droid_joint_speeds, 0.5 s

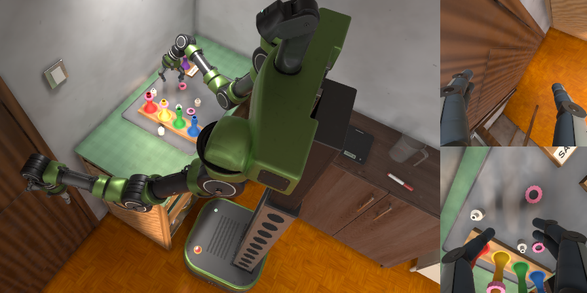R joints 29 21 82 35 -84 119, 589 -428 122, 0 0 -100, -82 -57 0, 63, tips 0 -40 146, 12 39 147, -12 39 147. L joints 12 35 64 0 -111 0, 707 354 145, 47 10 -88, -86 -18 -48, 126, tips 0 75 145, 12 -74 147, -12 -74 147. Torso joints 718. Base. Camera 4 596 1325, 14 -53 -84, -92 -39 9

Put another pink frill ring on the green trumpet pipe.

[0.21, 0.11, -0.52, 0.09, 0.20, -0.39, 0.50, 0.000, 0.000, 0.000, 0.000, 0.000, 0.000, 0.000, 0.000, 0.000, 0.00, 0.00, 0.00, 0.00, 0.00, 0.00, 0.00, 0.000, 0.000, 0.000, 0.000, 0.000, 0.000, 0.000, 0.000, 0.000, 0.000, 0.000, 0.000, 0.000]
